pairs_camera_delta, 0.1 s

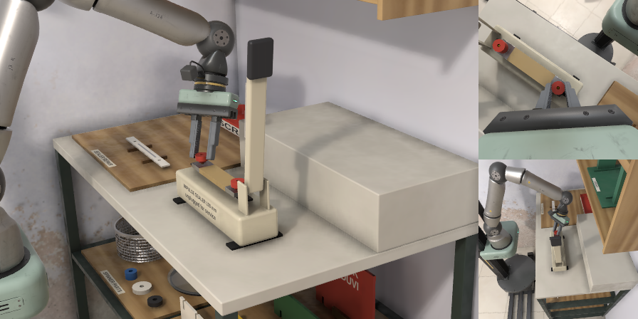R -72 -13 1563, -11 99 -3, -93 -9 37, 25. Base. Camera 645, -4 -93 -36

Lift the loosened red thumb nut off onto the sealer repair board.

position x=-1 y=+0 z=+0 rotation rx=-1.0 ry=-25.9 rz=-9.3 grip=-6
